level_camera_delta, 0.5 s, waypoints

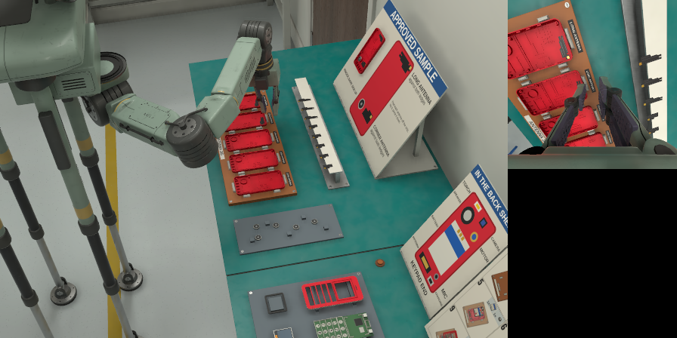R -17 1144 1428, 11 99 6, 99 -10 -13, 22. Base. Camera 1203, -4 70 72, 100 5 0

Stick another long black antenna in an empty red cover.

R538483516516564498500 B500500500
